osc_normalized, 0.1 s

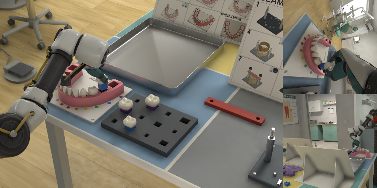R 550 -396 88, 42 -22 -88, 51 86 2, 13, tips 15 28 124, 15 68 125, 7 45 63, -10 42 56, -22 42 51. Base. Camera -440 -964 884, 73 32 -60, 39 -92 -2

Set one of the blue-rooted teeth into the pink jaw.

[0.000, 0.000, -0.014, 0.000, 0.000, 0.000, 1.00, 0.000, 0.000, 0.000, 0.000, 0.000, 0.000, 0.000, 0.000, 0.000, 0.000, 0.000, 0.000, 0.000, 0.000, 0.000, 0.000, 0.000, 0.000]
